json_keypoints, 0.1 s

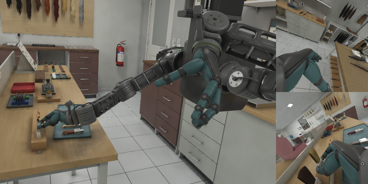R 737 -155 70, 89 0 -46, 1 -100 3, 13, tips 17 27 124, 15 64 126, 6 44 63, -10 43 57. L 453 456 380, 81 1 -59, 25 -91 33, 96, tips 15 12 123, 21 -106 124, 4 -106 125, -13 -107 122. Base. Camera 692 826 512, -36 -89 -28, -93 36 8
{"right": {"points": [631.2, -154.6, 126.1, 737.3, -138.4, 70.0, 737.7, -171.2, 70.8], "thumb": [17.4, 26.6, 124.1], "index": [15.2, 64.5, 125.7], "middle": [6.4, 44.4, 63.2], "ring": [-10.3, 42.9, 56.5]}, "left": {"points": [355.9, 454.7, 450.4, 467.7, 403.3, 399.2, 438.6, 508.8, 360.9], "thumb": [15.0, 12.0, 123.1], "index": [21.1, -105.6, 124.2], "middle": [3.9, -106.2, 125.3], "ring": [-12.6, -106.9, 121.5]}, "base": [0.0, 0.0, 0.000]}

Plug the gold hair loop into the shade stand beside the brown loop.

{"right": {"points": [630.6, -154.2, 122.4, 736.5, -144.3, 65.9, 736.7, -164.3, 66.4], "thumb": [15.4, 41.6, 119.6], "index": [18.1, 48.0, 120.2], "middle": [6.4, 44.9, 62.7], "ring": [-10.2, 43.0, 56.4]}, "left": {"points": [355.6, 454.9, 450.5, 467.3, 403.4, 399.2, 438.2, 509.0, 361.0]}, "base": [0.0, 0.1, 0.000]}
